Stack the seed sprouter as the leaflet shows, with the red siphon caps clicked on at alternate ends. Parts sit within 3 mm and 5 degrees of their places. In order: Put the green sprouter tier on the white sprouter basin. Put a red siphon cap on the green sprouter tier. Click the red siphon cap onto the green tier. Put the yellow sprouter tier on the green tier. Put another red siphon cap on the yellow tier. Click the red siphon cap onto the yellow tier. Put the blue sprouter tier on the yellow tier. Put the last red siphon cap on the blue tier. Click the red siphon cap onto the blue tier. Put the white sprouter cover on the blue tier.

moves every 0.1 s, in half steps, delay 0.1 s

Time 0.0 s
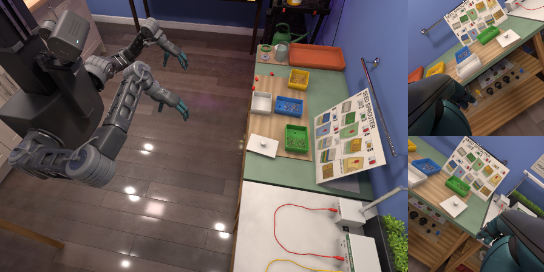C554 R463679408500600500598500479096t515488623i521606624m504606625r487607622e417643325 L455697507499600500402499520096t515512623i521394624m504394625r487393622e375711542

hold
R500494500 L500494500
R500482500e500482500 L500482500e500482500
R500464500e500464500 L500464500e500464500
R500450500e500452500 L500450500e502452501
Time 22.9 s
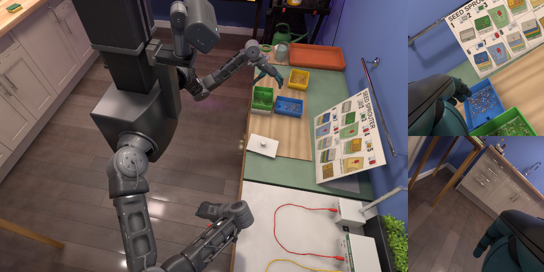C554 R494747318491598515404487523020t515523624i515571625m506543574r490540566e457680257 L579715485500600492402502521096t515524617i521384617m504382619r487382615e487723488

R434588475501450482500
R433588476500450484500
R434588479497452485500
R432588483493452484500
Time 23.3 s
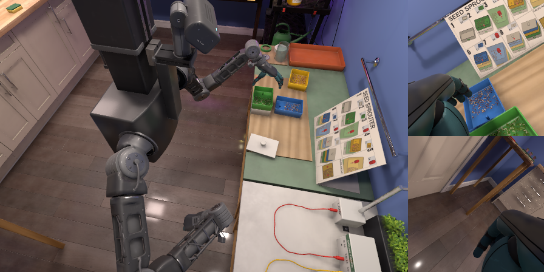C554 R480765312497599515401499488020t515523624i515571625m506543574r490540566e450682256 L579714485500600492402502521096t515524617i521384617m504382619r487382615e487723488

R431588489486452483500
R431588496482452483500
R431590500477454480500
R429590504473456478500
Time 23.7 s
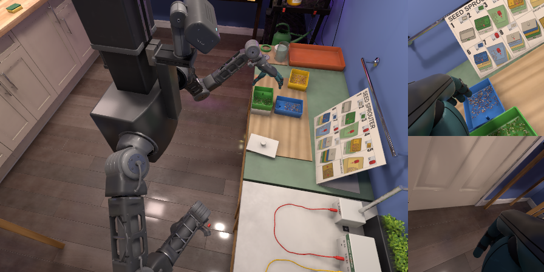C554 R466784309504600507411507454020t515523624i515571625m506543574r490540566e446687258 L579714485500600492402502521096t515524617i521384617m504382619r487382615e487723488

R428590510470458476500e507570545
R427588516467458473500
R427588524466460470500
R425588532467462468500
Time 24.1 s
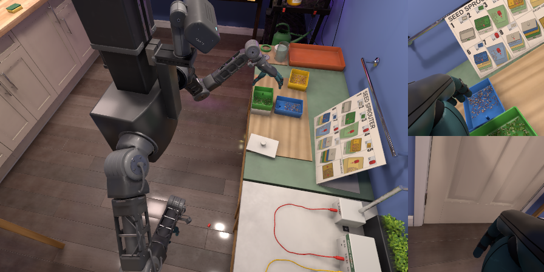C554 R453802310520597490431507428020t515523624i515571625m506543574r490540566e447701267 L579714485500600492402502521096t515524617i521384617m504382619r487382615e487722488

R427586541468466466500
R429582550473468467500
R431576558478472469500
R434572561482474471500
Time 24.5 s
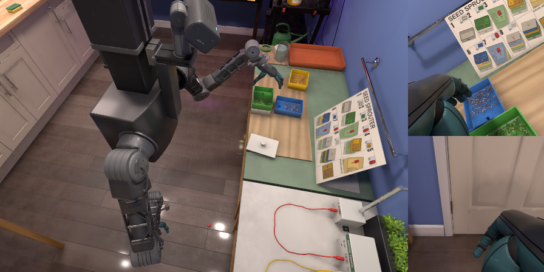C554 R439819317545586478453503412020t515523624i515571625m506543574r490540566e443721288 L579714485500600492402502521096t515524617i521384617m504382619r487382615e487722488

R444560563488478477500
R456548558493482484500e437528609
R471530539495490493500e450512573
R485514515
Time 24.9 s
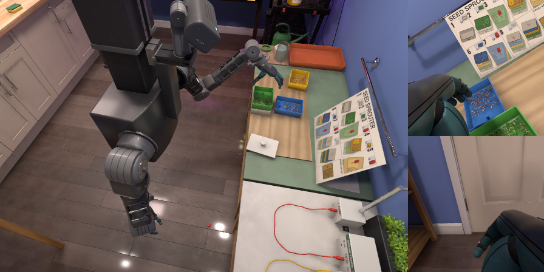C554 R428831330563575480468501405020t515523624i515571625m506543574r490540566e431732314 L579714485500600492402502521096t515524617i521384617m504382619r487382615e487722488

R497504501
hold
hold
hold
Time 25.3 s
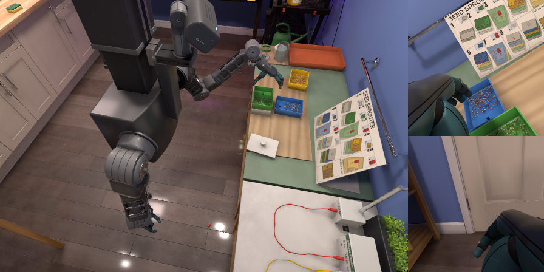C554 R426833332564574480470500405020t515523624i515571625m506543574r490540566e428732319 L579714484500600492402502521096t515524617i521384617m504382619r487382615e487723488

hold
R500500500
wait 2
B499500502
B499500507
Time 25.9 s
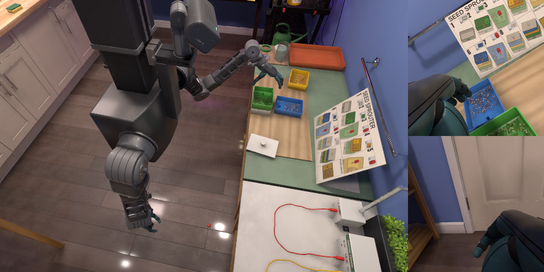C554 R426833332564574480470500405020t515523624i515571625m506543574r490540566e428732319 L579714485500600492402502521096t515524617i521384617m504382619r487382615e487723488

B500500515
B501500524
B500500532
R500500500 B500500540
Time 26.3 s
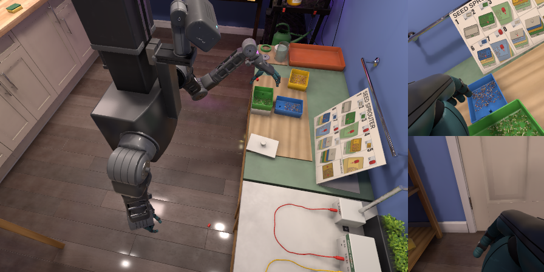C554 R428833332564574482474500404020t515523624i515571625m506543574r490540566e431732318 L575715490500600492402502517096t515524617i521384617m504382619r487382615e483723490

B500500548
B500500555
B500500561
B500500567
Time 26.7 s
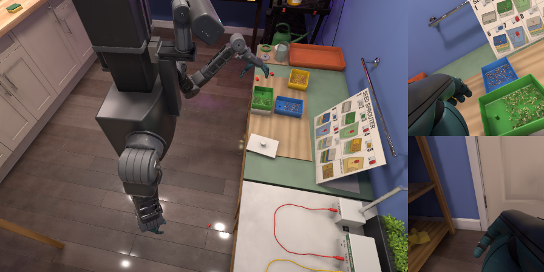C554 R436833330566574491486500401020t515523624i515571625m506543574r490540566e441732317 L562714506501600492400502505096t515524617i521384617m504382619r487382615e471723494

B500500572
B500500577
B500500581
B500500585
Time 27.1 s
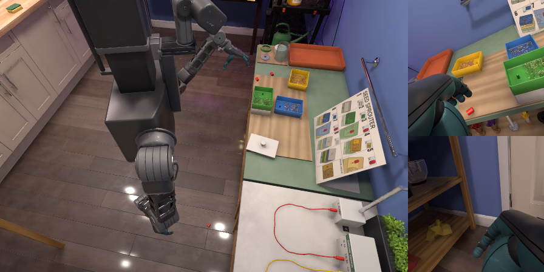C554 R449833330567574504506500400020t515523624i515571625m506543574r490540566e456732318 L537714527503600492401502485096t515524617i521384617m504382619r487382615e450723497

B500500587
B500500588
B500500589
B500500589
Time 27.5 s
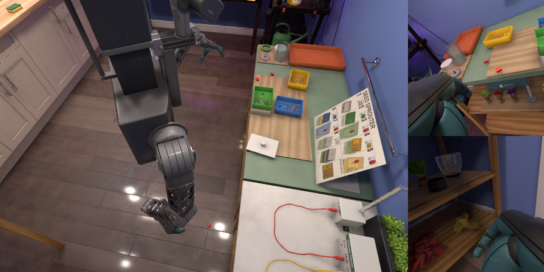C554 R464833333564574520530500405020t515523624i515571625m506543574r490540566e474732323 L502714546505600493408502461096t515524617i521384617m504382619r487382615e425723496

B500500588
B500500586
B500500584
B500500581
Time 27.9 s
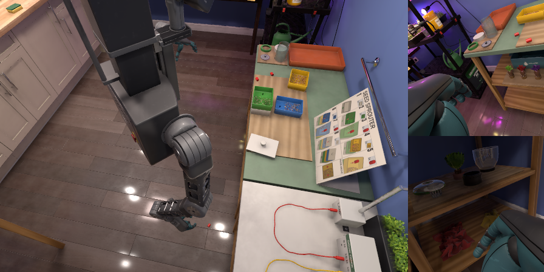C554 R478833340557574535553500415020t515523624i515571625m506543574r490540566e490732333 L462714556506600495420502440096t515524617i521384617m504382619r487382615e400723488

B500500577
B500500572
B500500566
B500500560
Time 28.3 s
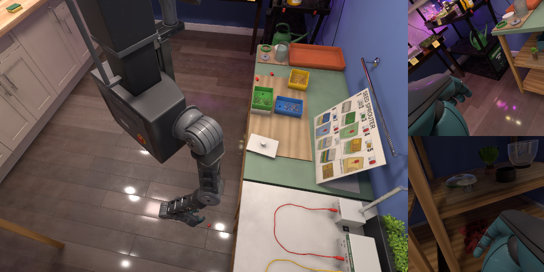C554 R489833349548574547570500429020t515523624i515571625m506543574r490540566e502732345 L426714556507600496436502424096t515524617i521384617m504382619r487382615e380723476

B500500554
B500500547
B500500539
B500500531
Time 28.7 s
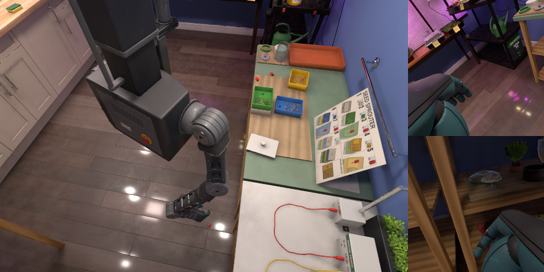C554 R495833357540574554581500441020t515523624i515571625m506543574r490540566e509732355 L401714551508600497448502414096t515524617i521384617m504382619r487382615e368723465

B500500523
B500500514
hold
hold
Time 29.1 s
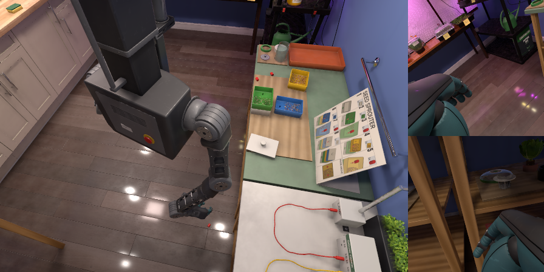C554 R498833361536574556584500447020t515523624i515571625m506543574r490540566e512732360 L390714548508600498455502411096t515524617i521384617m504382619r487382615e363723460

hold
R500502500 L500502500
R500506500e500506500 L500506500
R500512500e500514500 L500512500e500514500
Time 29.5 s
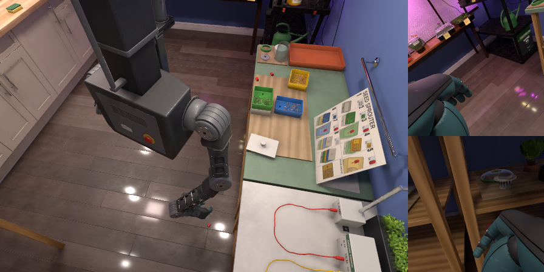C554 R498833361536574556585500447020t515523624i515571625m506543574r490540566e512732360 L390715548508600498455502411096t515524617i521384617m504382619r487382615e363723460

R500520500e503522499 L500520500e500522500
R500526500e502528501 L500526500e500528500
R500534500e500534500 L500534500e500534500
R500540500e500540500 L500540500e500540500
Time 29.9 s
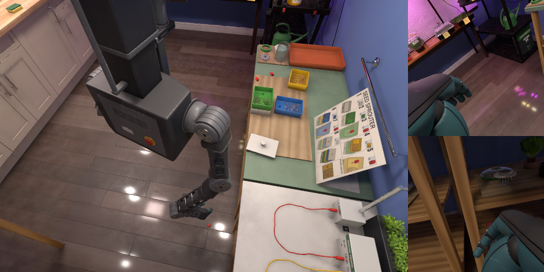C554 R498837361536574556585500447020t515523624i515571625m506543574r490540566e512736360 L390718548508600498455502411096t515524617i521384617m504382619r487382615e363726460

R500546500e498544499 L500546500e501544498
R500552500e493546501 L500552500e500546496
R500554500e488546500 L500554500e501548494
R498552499e491546500 L500552500e500546496
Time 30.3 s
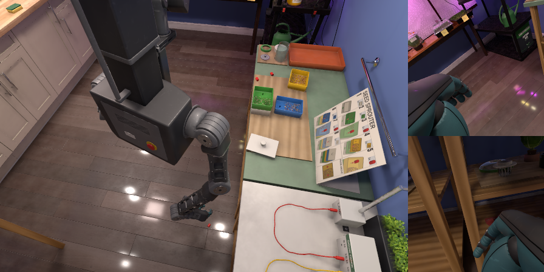C554 R498846361536574556585500447020t515523624i515571625m506543574r490540566e511745360 L390728548508600498455502411096t515524617i521384617m504382619r487382615e363735459

R500546500e500544500 L500546500e500546500
R502544501e502544501 L500544500e500546500
R502542501e504544500 L500540500e500544500
R500542500e503544499 L500542500e500544500
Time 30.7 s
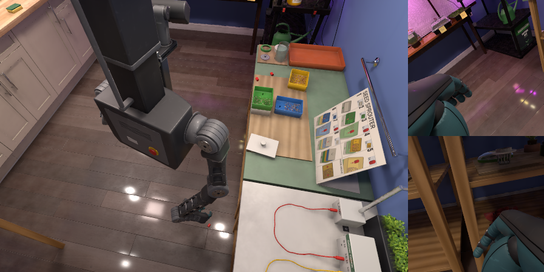C554 R498856361536574556585500447020t515523624i515571625m506543574r490540566e510754360 L390738548508600498455502411096t515524617i521384617m504382619r487382615e363744459

R500544500e500544500 L500544500e500544500
R500542500e502544501 L500544500e500544500
R500544500e500544500 L500544500e500544500
R500544500e503544499 L500542500e500544500
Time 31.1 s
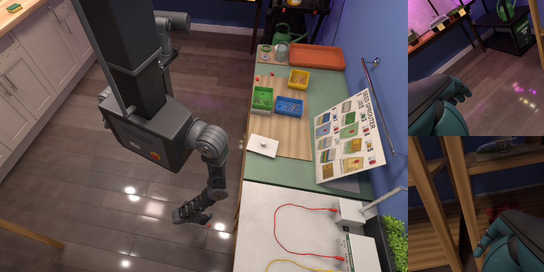C554 R498865361536574556585500447020t515523624i515571625m506543574r490540566e510763360 L390747548508600498455502411096t515524617i521384617m504382619r487382615e363753459

R500546500e498544499 L500546500e500544500
R500544500e500544500 L500544500e500544500
R500542500e502544501 L500544500e500544500
R500542500e503544499 L500542500e499544502
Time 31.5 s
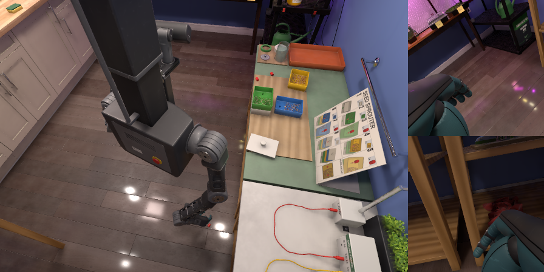C554 R498874361536574556585500447020t515523624i515571625m506543574r490540566e510772360 L390756548508600498455502411096t515524617i521384617m504382619r487382615e363762459

R501546498e500544500 L500544500e500544500
R501546498e498544499 L500544500e500544500
R500544500e500544500 L500544500e500544500
R500542500e502544501 L500542500e500544500
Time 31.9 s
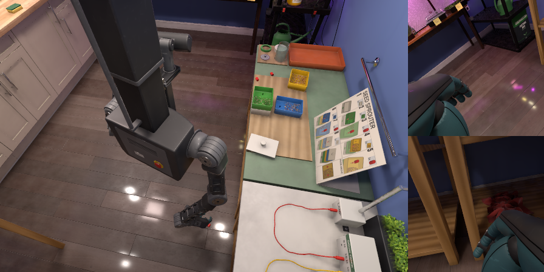C554 R498883361536574556585500447020t515523624i515571625m506543574r490540566e510781360 L390765548508600498455502411096t515524617i521384617m504382619r487382615e363771459

R500542500e502544501 L500542500e500544500
R500544500e500544500 L500544500e501544498
R500544500e500544500 L500546500e500544500
R500544500e502544501 L500544500e500544500
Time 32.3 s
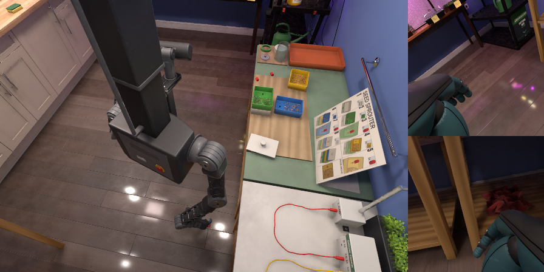C554 R498892361536574556585500447020t515523624i515571625m506543574r490540566e510790360 L390773548508600498455502411096t515524617i521384617m504382619r487382615e363780459

R500544500e500544500 L500544500e500544500
R500544500e501544498 L500542500e500544500
R500544500e500544500 L500544500e500544500
R500544500e500544500 L500544500e500544500
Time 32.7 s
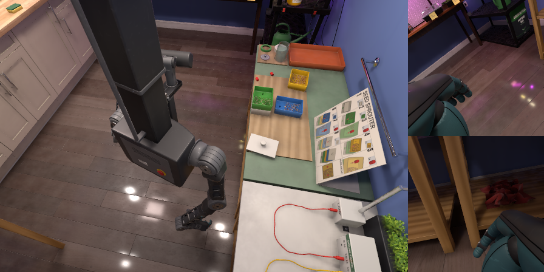C554 R498901361536574556585500447020t515523624i515571625m506543574r490540566e510799360 L390782548508600498455502411096t515524617i521384617m504382619r487382615e363789459

R500544500e500544500 L500546500e500544500
R499544502e500544500 L500544500e500544500
R500542500e502544501 L500542500e500544500
R500544500e500544500 L500542500e500544500
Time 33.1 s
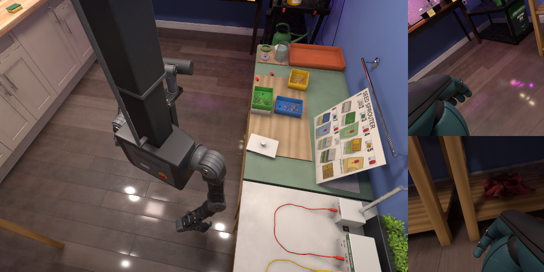C554 R498910361536574556585500447020t515523624i515571625m506543574r490540566e510808360 L390792548508600498455502411096t515524617i521384617m504382619r487382615e363798459

R500544500e500544500 L500544500e500544500
R500544500e502544501 L500544500e500544500
R500542500e503544499 L500544500e500544500
R500544500e501544498 L500544500e500544500
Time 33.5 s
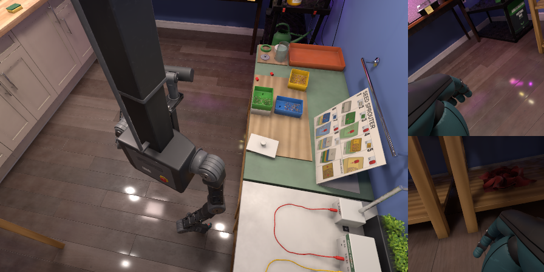C554 R498919361536574556585500447020t515523624i515571625m506543574r490540566e510817360 L390800548508600498455502411096t515524617i521384617m504382619r487382615e363807459

R500544500e500544500 L500544500e500544500
R500542500e503544502 L500542500e499544502
R500536500e511544501 L500536500e500542504
R500530500e512538500 L500528500e499538506
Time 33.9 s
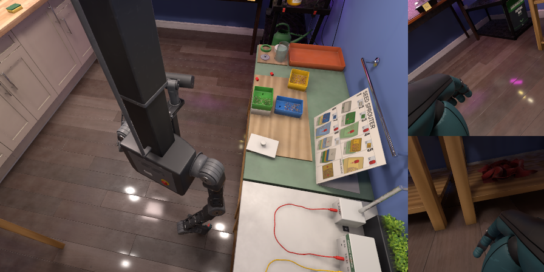C554 R498928361536574556585500447020t515523624i515571625m506543574r490540566e510826360 L390809548508600498455502411096t515524617i521384617m504382619r487382615e363816459

R500522500e507528499 L500520500e498526503
R500514500e503516499 L500514500e499516502
L500508500
R500504500
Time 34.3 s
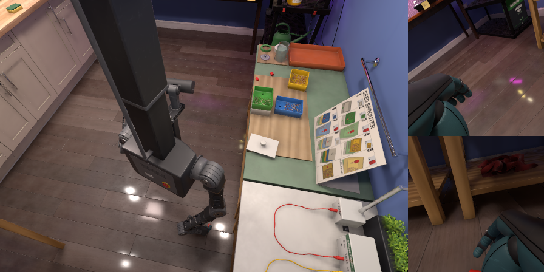C554 R498932361536574556585500447020t515523624i515571625m506543574r490540566e512832360 L390814548508600498455502411096t515524617i521384617m504382619r487382615e363822460

hold
R500502500
hold
hold
R505514496500502500500
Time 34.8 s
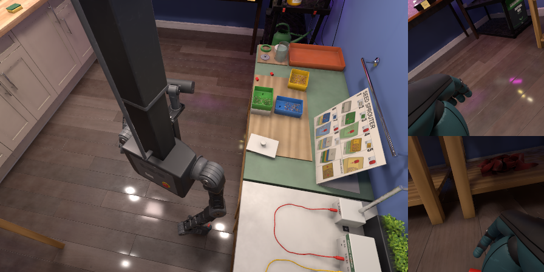C554 R498933361536574556585500447020t515523624i515571625m506543574r490540566e512832360 L390814548508600498455502411096t515524617i521384617m504382619r487382615e363822460

R511532492500504500500
R511538492
R504530497
R498524499
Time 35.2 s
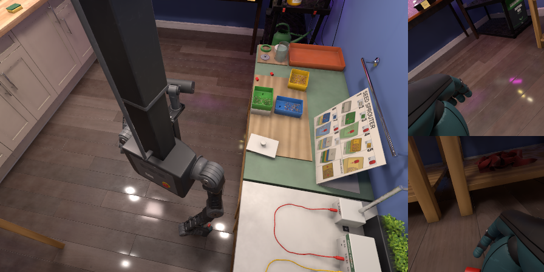C554 R500938360537574556584500445020t515523624i515571625m506543574r490540566e507832359 L390814548508600498455502411096t515524617i521384617m504382619r487382615e363822460

R500522500e470500492
R502516501e478498490
hold
R500502500
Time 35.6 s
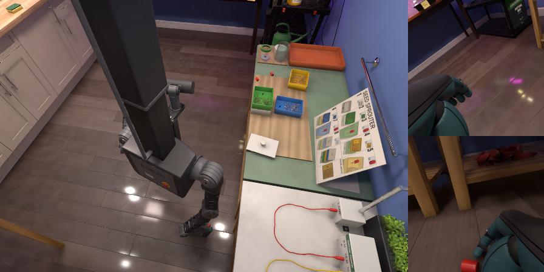C554 R500942360537574556584500445020t515523624i515571625m506543574r490540566e501832358 L390814548508600498455502411096t515524617i521384617m504382619r487382615e363822460

Rt500502500i500498500
Rt500508500i500491500
Rt500502500i500497500m500500499r500500499
Rt500502500i500497500m500500498r500500498
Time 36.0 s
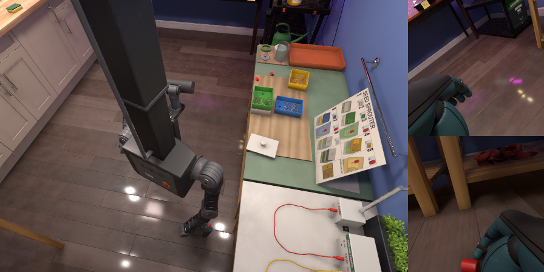C554 R500942360537574556584500445014t515527624i515567626m506543574r490540566e500832358 L390814548508600498455502411096t515524617i521384617m504382619r487382615e363822460

R500500500t500503499i500498499m500500497
Rt500504500r500500498
Rt500503500m500500498
hold
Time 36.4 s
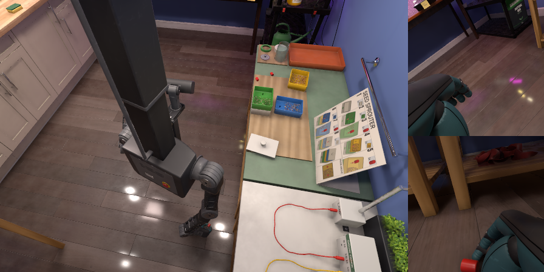C554 R500942360537574556584500445009t515530624i515564625m507543571r490540563e500832358 L390814548508600498455502411096t515524617i521384617m504382619r487382615e363822460

Rt500503501i500498501m500500503r500500503
Rt500503500
Ri500497500
Rt500503499
Rt500503499i500497499m500500498r500500498
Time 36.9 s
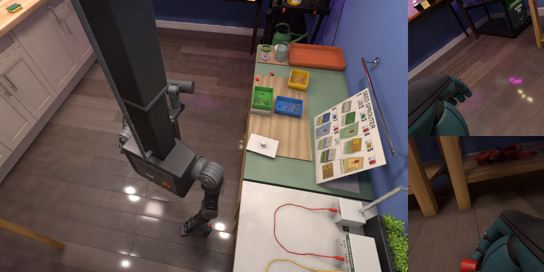C554 R500942360537574556584500445006t515532624i515563626m507543574r490540566e500832358 L390814548508600498455502411096t515524617i521384617m504382619r487382615e363822460

hold
Rm500500497r500500497
hold
hold
hold
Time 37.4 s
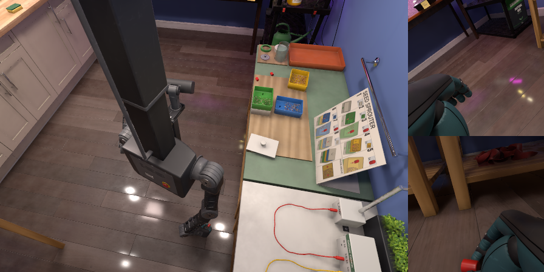C554 R500942360537574556584500445005t515533624i515563625m507543571r490540563e500832358 L390814548508600498455502411096t515524617i521384617m504382619r487382615e363822460

hold
hold
R501500503
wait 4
R500496500e502496501 L500496500
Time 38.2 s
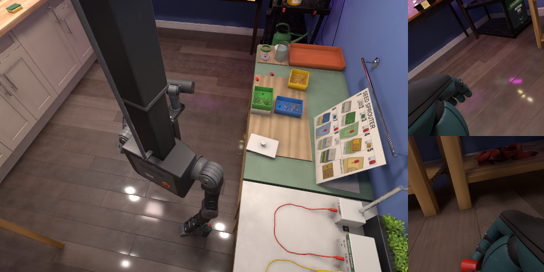C554 R500942360537574556584500445005t515533624i515563625m507543571r490540563e501832358 L390814548508600498455502411096t515524617i521384617m504382619r487382615e363822460

R500490500e502490501 L500490500e500490500
R500482500e500480500 L500482500e500480500
R500476500e498474499 L500474500e501474498
R500468500e498466499 L500468500e501466498
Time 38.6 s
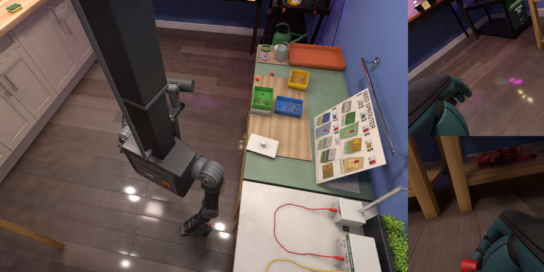C554 R500939360537574556584500445005t515533624i515563625m507543571r490540563e501830358 L390812548508600498455502411096t515524617i521384617m504382619r487382615e363820460

R500462500e499460502 L500462500e501460498
R500456500e502456501 L500456500e500456500
R500450500e512456500 L500452500e498454503
R500446500e519456499 L500448500e499454506
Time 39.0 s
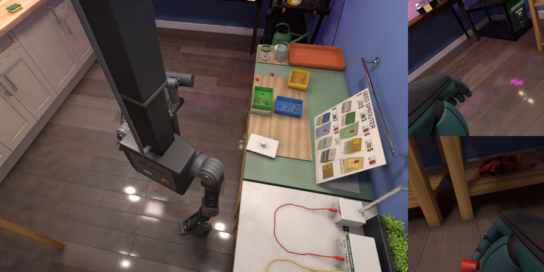C554 R500931360537574556584500445005t515533624i515563625m507543571r490540563e501823358 L390803548508600498455502411096t515524617i521384617m504382619r487382615e363813460

R500450500e514456499 L500450500e500454504
R502456501e503456499 L500454500e499456502
R500456500e502456501 L500456500e500456500
R498456499e502456501 L500456500e500456500
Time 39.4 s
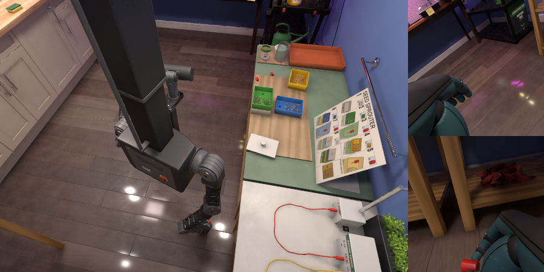C554 R500921360537574556584500445005t515533624i515563625m507543571r490540563e504814358 L390793548508600498455502411096t515524617i521384617m504382619r487382615e363804461

R500458500e498456499 L500458500e501458498
R502458501e498456499 L502458501e501458498
R500456500e502456501 L500456500e500456500
R500456500e502456501 L500458500e500456500
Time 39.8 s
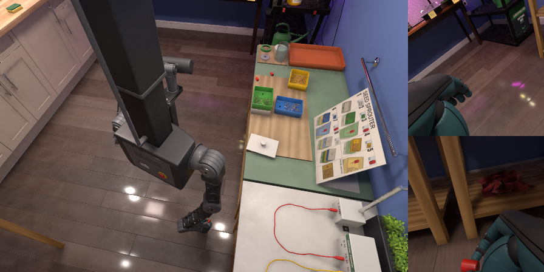C554 R500912360537574556584500445005t515533624i515563625m507543571r490540563e504805358 L390784548508600498455502411096t515524617i521384617m504382619r487382615e363795461

R499458502e497456501 L500458500e501458498
R500456500e500456500 L500456500e500456500
R500456500e500456500 L500456500e500456500
R500458500e498456499 L500458500e500456500
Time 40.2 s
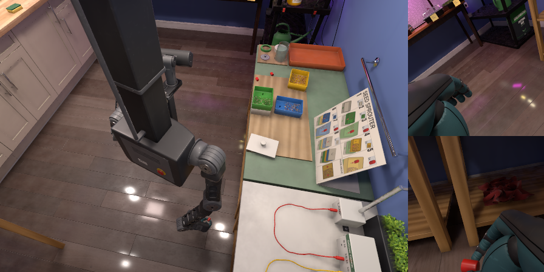C554 R500903360537574556584500445005t515533624i515563625m507543571r490540563e504796358 L390775548508600498455502411096t515524617i521384617m504382619r487382615e363786461

R500460500e497456501 L500460500e501458498
R498458499e498458499 L500458500e501458498
R500458500e500456500 L500458500e500456500
R500458500e500456500 L500458500e500456500
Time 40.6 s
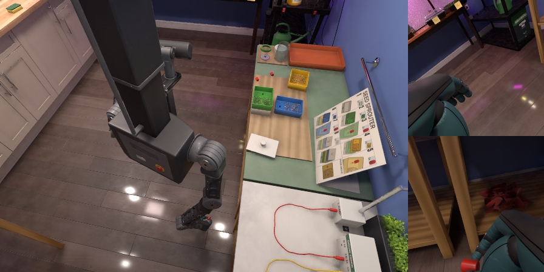C554 R500895360537574556584500445005t515533624i515563625m507543571r490540563e504788358 L390767548508600498455502411096t515524617i521384617m504382619r487382615e363777461

R502458501e500456500 L500458500e500456500
R500454500e504456500 L500454500e500456500
R500454500e504456500 L500454500e500456500
R500456500e500456500 L500456500e500456500
